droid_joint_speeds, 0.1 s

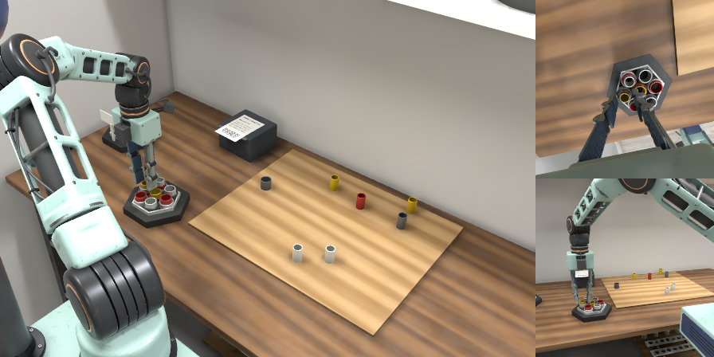R joints -79 51 -49 87 43 61 19, 402 414 72, 0 0 -100, 2 -100 0, 33. Torso joints 297. Base. Camera -261 -518 907, 61 51 -60, 65 -76 1

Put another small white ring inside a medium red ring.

[0.00, 0.00, 0.00, 0.00, 0.00, 0.00, 0.00, 0.76, 0.000, 0.000, 0.000, 0.00]
